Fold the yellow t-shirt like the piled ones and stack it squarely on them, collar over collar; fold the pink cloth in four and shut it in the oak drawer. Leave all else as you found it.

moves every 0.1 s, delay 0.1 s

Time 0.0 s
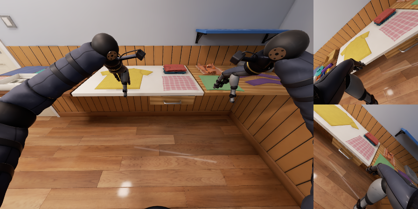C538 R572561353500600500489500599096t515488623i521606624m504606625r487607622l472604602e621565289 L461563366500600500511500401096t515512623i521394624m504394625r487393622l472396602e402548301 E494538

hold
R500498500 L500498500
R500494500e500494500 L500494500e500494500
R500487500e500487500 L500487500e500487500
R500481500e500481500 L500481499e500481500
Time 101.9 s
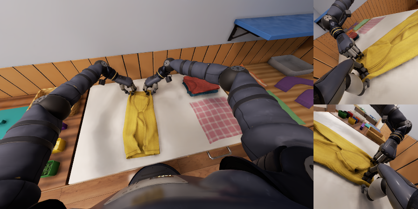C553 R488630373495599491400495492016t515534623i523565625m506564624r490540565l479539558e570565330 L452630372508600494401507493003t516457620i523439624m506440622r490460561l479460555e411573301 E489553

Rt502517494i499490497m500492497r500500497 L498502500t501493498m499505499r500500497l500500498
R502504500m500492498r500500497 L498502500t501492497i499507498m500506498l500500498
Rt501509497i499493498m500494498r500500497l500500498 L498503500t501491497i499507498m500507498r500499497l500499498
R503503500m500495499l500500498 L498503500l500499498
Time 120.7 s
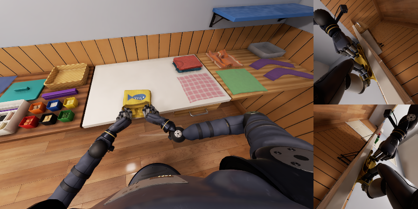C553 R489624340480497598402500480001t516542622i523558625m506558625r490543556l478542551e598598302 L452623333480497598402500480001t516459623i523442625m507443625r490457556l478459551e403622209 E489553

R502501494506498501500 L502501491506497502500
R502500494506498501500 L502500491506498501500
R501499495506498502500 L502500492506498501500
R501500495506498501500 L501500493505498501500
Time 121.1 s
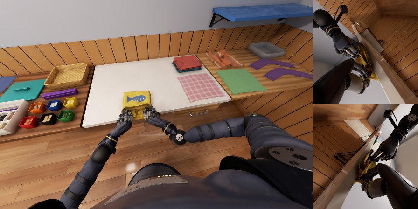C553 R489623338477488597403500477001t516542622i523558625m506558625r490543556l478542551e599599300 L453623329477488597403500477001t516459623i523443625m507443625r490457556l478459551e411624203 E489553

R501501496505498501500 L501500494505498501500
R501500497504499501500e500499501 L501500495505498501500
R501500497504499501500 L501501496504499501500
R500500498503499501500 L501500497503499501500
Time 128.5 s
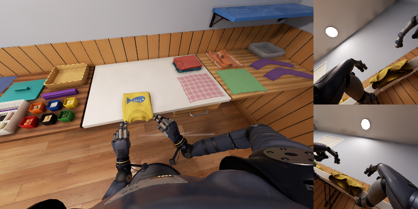C553 R497632321428518567487402512074t515502624i524591626m506591626r490540566l478539560e601604292 L457632312487517598502599483074t515497624i524409626m506409625r490460566l479461559e435625191 E489553

R489501516 L499502517
R490501514 L498502515
R491502512 L498502513
R492502510 L498502512
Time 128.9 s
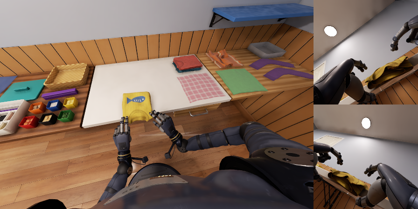C553 R492633328428518567487402512074t515502624i524591626m506591626r490540566l478539560e597606295 L456633319487517598502599483074t515497624i524409626m506409625r490460566l479461559e436628197 E489553

R493502508 L499502510
R494503507 L499502509
R494502507 L498502509
R495502507 L498502508
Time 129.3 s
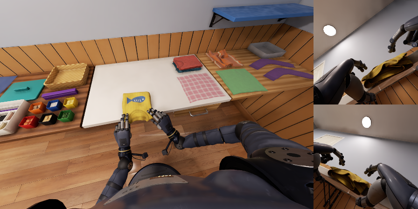C553 R489634331428518567487402512074t515502624i524591626m506591626r490540566l478539560e594607296 L456634323487517598502599483074t515497624i524409626m506409625r490460566l479461559e436629200 E489553

R496502505 L499503507
R496502504 L499502506
hold
hold
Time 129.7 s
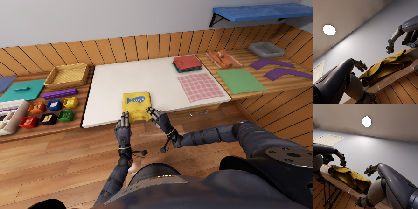C553 R487635334428518567487402512074t515502624i524591626m506591626r490540566l478539560e592607297 L455635326487517598502599483074t515497624i524409626m506409625r490460566l479461559e436630203 E489553

hold
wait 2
R500501500 L500501500
R500503500 L500502500
R499504500 L500504501
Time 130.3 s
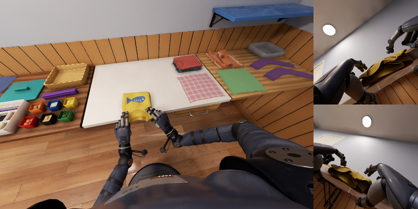C553 R487635334428518567487402512074t515502624i524591626m506591626r490540566l478539560e592607297 L455635326487517598502599483074t515497624i524409626m506409625r490460566l479461559e436630203 E489553

R499505501 L500505501
R499506501 L500505501
R499506500 L500506500
R499505500 L500506500
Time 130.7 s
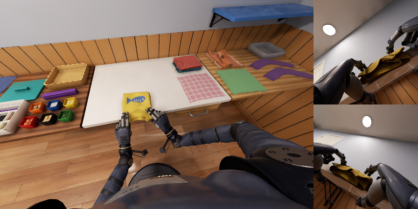C553 R487637334428518567487402512074t515502624i524591626m506591626r490540566l478539560e590609297 L455637326487517598502599483074t515497624i524409626m506409625r490460566l479461559e436630204 E489553

R499505500 L500505501
R499506500 L500505501
R499505500501500501500 L500505501
R499504501 L500505500
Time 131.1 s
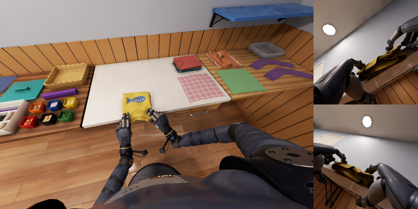C553 R487640334428517567487402512074t515502624i524592626m506592626r490540566l479539560e589610296 L455639327487517598502599483074t515497624i524408625m506408625r490460566l479461559e436631205 E489553

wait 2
R500501501 Li500502500
Rl501499500
Rt500502500i500497500m500498500 Lt500498500i500504500m500503500
R498499499499499499500t500506500i500498500m500497499r500500499l500500499 L500499499t501494501r500500499
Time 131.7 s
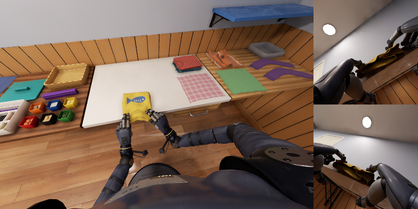C553 R487640334428516567488401511074t515502624i524592625m506592626r490540566l479539560e588610296 L455640327487517598502599483074t515497624i524408625m506408625r490460566l479461559e436631205 E489553

R497498498t500513500i500494500m500494499r500500497l500500498 L500498498t500497500i500504500m500503500r499500500
R498497497499499500500t501520499i500490500m500490499l500500497 L500497497500501500500t500497500r500500499
R499497496t501518499i500489500m500489499r500500497l501500497 L500497497t500491500i500506501m500505500r500499498l500500498
R500498497t501515498i500488500m500488499r500500497 L500497498t500497500i500506500m500505500r500500501l501500500
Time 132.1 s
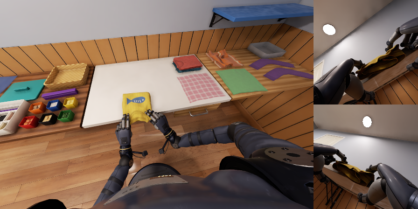C553 R486639333427517566487402512048t516521624i524584625m506584625r490540563l479539557e589610296 L455639326488517598502599483065t515492625i524411625m506411625r490460565l478461559e436630204 E489553

R501498499t499491501i500497500m500498501r500500502l500500502 L500497499t500500499i500502500m500501500r500500501
R501498500t499487501r500500502 L500497500t500493499i499506500m500505499r500500499l501500500
R501499500t499490501i500497500m500498501 L500497500t500497500i500505500m500505500r500500501l500500501
R500498500i500495500m500496500r500500502l500500501 L500497499t500497500r500500501
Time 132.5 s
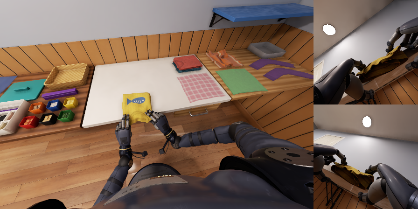C553 R486638332427518566487402512053t515514625i524582626m506582626r490540564l479539559e590609296 L455638325488517598502599483054t515485624i523417626m506417625r490460565l479461559e436630203 E489553

R500497500t500503500m500495500l500500501 L500497499t500498500i500505500m500505500r500500501
R500497500t500504499i500498499m500498499 L500497499i500505500m500505500
R501497500t501511499i499496500m500495499r500501498l500501498 L500497500t500496500i500505500m500505500
R500497499t500501500i500499500m500498500r500501500l501500500 L500497500t500497500i500505500m500505500
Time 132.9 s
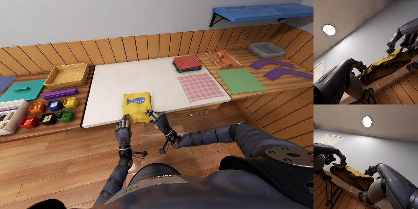C553 R486637332427518566487402512044t515519624i524578625m506578625r490540565l479539559e591609296 L455637325488517598502599483047t515483624i524421626m506422625r490460566l479461560e436630202 E489553

R500497499t500507499i500495500m500494499r500500499l500500499 L500497500t500497500i500503500m500502500l500500499
R500497500t501515497i499490499m500490498r500500497l500500498 L500497499t501489498i499506499m500506498r500500497l500500498
R501497500t501521495i499487498m499488497l501500497 L500497499t500496500i500506500m500505500r500500499l500501500
R501497500t501517496i499489498m499489498l501501497 Lt500497500r500500501l500500501
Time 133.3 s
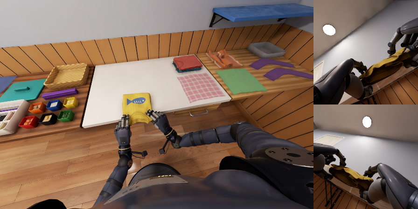C553 R486636332427518566487402512025t516530623i523570625m506570624r490541562l479539557e591608296 L455635325488517598502599483033t516475623i523427625m506428625r490460565l478461559e436630202 E489553

R500496500t500509498i500493499m500493499r500500497l501501498 L500498500t499500501i500504500m500504501
R501496500t500511498i500493499m500493499l500500498 L500497500t500498501i500505500m500505500r500500501
R501496500t500516496i500492499m500492498r500500497l500500498 L500496499t500497501i500506500m500506500
R501496500t501520494i499491498m500491497r500501497l500500498 L500496499t500495500i500506500m500505500
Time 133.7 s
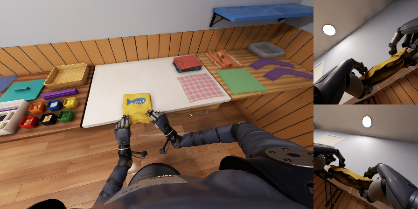C553 R486635332427518566487402512023t516527624i523566625m506565624r490540560l479540554e592608296 L455634325488517598502599483029t515476625i524431626m506432626r490460566l478461560e436629201 E489553

R501496500t501523493i499491498m500490497l500501498 L500497500t500494499i500503499m500503499
R501495500t501524492i499491497r499501498l500501498 L500496500t501484496i499508498m500507497r500500497l501500498
R501493499t501525492i499492498m499491497r499501498 L500495499t502475493i499511497m499510496
Rt501527492i499492498l500501499 L500495499t502472491i499511497m499510496r500500497l501500497
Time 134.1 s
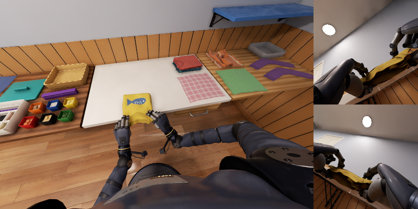C553 R487634332427518566487402513022t517525625i523561624m506561624r490542557l478541552e593607296 L456633324488518598502598482023t515476625i523438625m506439624r490460564l479461558e436629200 E489553

R501494499t501528491r500501499 L500494499i499509497r500500497l501500497
Rt501529491i499493498m500493498 Lt502470491m500507498r500500497
Rt501530491m500493498 Lr500500497l500500498
Rr500501500 Li499507498m500506498r500500497l500500498
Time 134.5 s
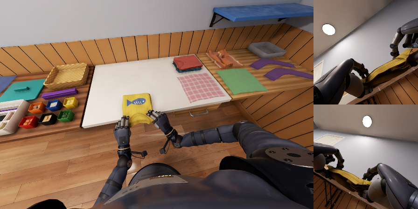C553 R487633332427519566487402513021t517523625i523559624m506559624r490542556l478542551e593607296 L456633324488518598502598482021t515478626i523442624m506443623r490460561l479461555e436629200 E489553

Rt501531490i499493498m500493497 Lt502467490m500506498l500500498
Rm500493497 Li499507498r500499497l500499498
Rt501532490 Lm500506498l500499498
Li499507498
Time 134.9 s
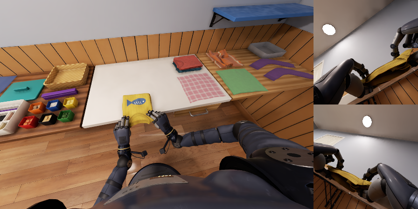C553 R487633332427518566487402513021t517523626i523559624m507559624r490543556l478542551e593607296 L456633324488518598502598483021t515479626i523443624m506444623r490459557l479460552e436629200 E489553

Ri499493498m499492497 Lt502466490r500499499l500499499
Lm499506498l500499499
Lt502465489r499499499
Rt501533490 Li498507497m499507497r499499499
Li498507498
R501496498 L500498498r500499499
Ri499492498m500492497 L500498497
R502496496i499492497 L501498496i499508497
R502496495502501501500t501534489e500499502 L501498495500499500500
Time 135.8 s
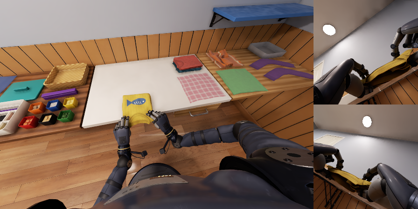C553 R487633331427518566487402513020t517522626i523558624m507558624r490543556l478542551e593607296 L456632324488517598502599483020t515479626i523443624m505444623r490457556l478459551e436629200 E489553

R502497494m499491496 L501498494t503464489
R502497493 L502498493
R503496493 L502499493500500501500
R502496494 L501504496
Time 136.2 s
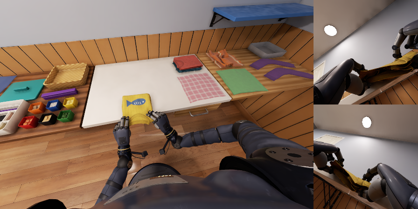C553 R487632330428516567488401511004t516536623i523555623m506555623r490543556l478542551e593607297 L456631323487516598503599484004t516463623i523443624m505445623r490457556l478459551e437629199 E489553

Rt501518493
Rt500512496i499496499m500497499
R500501499500500500500t500506498i500499500m500499500 Lm500507497
Rt500507498i500498500
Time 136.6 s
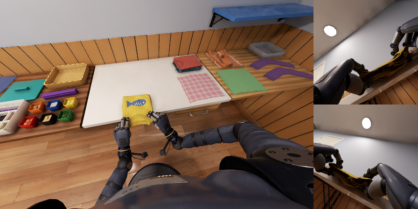C553 R487632330428516567488401511004t516538623i523557624m506556624r490543556l478542551e593607296 L456632322488516598502599484004t516462623i523443624m505445623r490457556l478459551e436629199 E489553

R500501500 Li498509497
L500501500
Rm500497499 Lt502481493
Ri499497499
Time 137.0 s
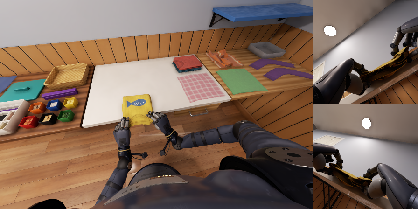C553 R487632330428516567488401511005t516537624i523558625m507557624r490543556l478542551e593607297 L456632322488516598502599484004t516462623i523443625m506445623r490457556l478459551e436629199 E489553

L500500500
Lt502481492i499510497m500508497
Lt502480492e497499501
Le485500506
Li498511496m499509496e474500511
Le469500514
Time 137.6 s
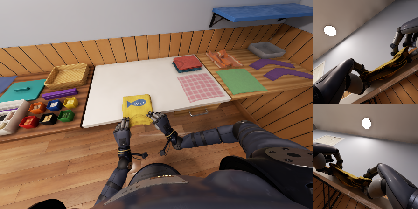C553 R487632330428516567488401511005t516537624i523558625m507557624r490543556l478542551e593607297 L456632322488516598502599484004t516462624i523443625m506445624r490457556l478459551e430629201 E489553

Le468498517
Le468497519
Le469497521
Le471496523
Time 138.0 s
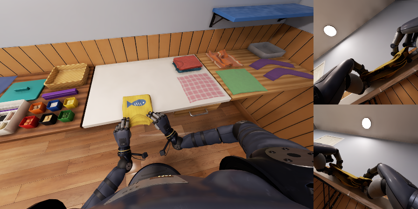C553 R487632330428516567488401511005t516537624i523558625m507557624r490543556l478542551e593607297 L456632322488517598502599484004t516462624i523443625m506445624r490457556l478459551e417628209 E489553

R500497501499500500500 L500498501499500500500e477495519
R500493501497500499500 L500493501497500499500e487496507
R500488501496500499500 L500488501496500499500
R501485501495500499500 L500485501495500499500
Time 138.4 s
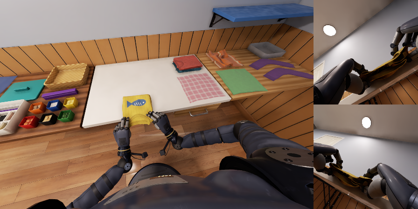C553 R487630330428519567487402514004t516538624i523558625m507557624r490543556l478542551e595606297 L456631322488519597503598481003t516463624i523443625m506445624r490457556l478459551e410626212 E489553

R500483501495500499500 L500483502494500499500
R499482502494500499500 L499481503494500498500
R499481505493500498500 L499480504493500498500
R500480506493500498500 L498479505493500499500
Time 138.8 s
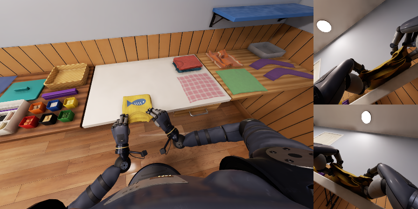C553 R487624331428526565486404522004t516538624i523558625m507557624r490543556l478542551e598602297 L456624324488528595505596472003t516463624i523443625m506445624r490457556l478459551e411626209 E489553

R500478507493500499500 L498478507493499499500e507502496
R498478509492500499500 L498478509492499498500
R497477511491500498500 L497477510492500498500
R497477512491500498500 L497476511492500498500
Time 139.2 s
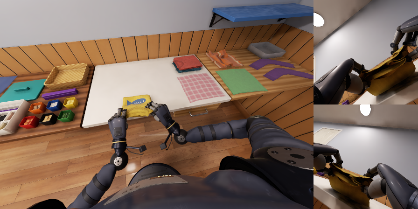C553 R486615334429535561483407533004t516538624i523558625m507557624r490543556l478542551e602597299 L455615327488539591507592461003t516463624i523444625m506445624r490457556l478459551e416627208 E489553

R498476513492500498500t500509497i500496499m499497499 L496476513491500498500
R498477513491500498500t500508497e503484511 L496476514491500498500
R497477514492500498500t500508498e501483512 L497477514492500498500
R497478514495500499500e500485511 L497478513495500499500
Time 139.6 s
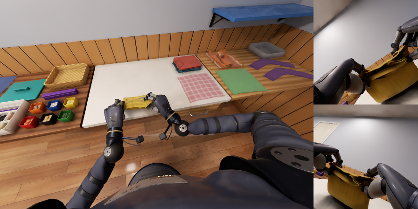C553 R485605339430545556480413545004t516538624i524558625m506556624r490543556l478542551e603591303 L453605332490551586510586450003t516463624i523444625m506445624r490457556l478459551e417629218 E489553

R498478513497500499500 L497479513497500500500
R497479513 L497480513498500500500
R497480514499500500500m500496499 L497480514
R497481514499501500500t500509497 L497481514499500499500
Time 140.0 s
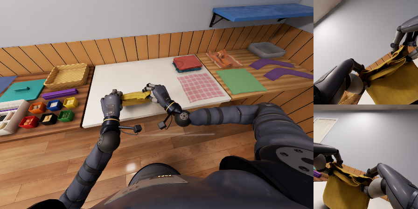C553 R483596345430548554479415548004t516538624i524558625m506556624r490543556l478542551e602586307 L452597338490555583511584446003t516463624i523444625m506445624r490457556l478459551e415629230 E489553

R497481514 L497481514498500499500
R497482514499500500500i499496499 L496482514
R497484514 L496483514499500500500
R498485513499500500500e497486509 L497485513
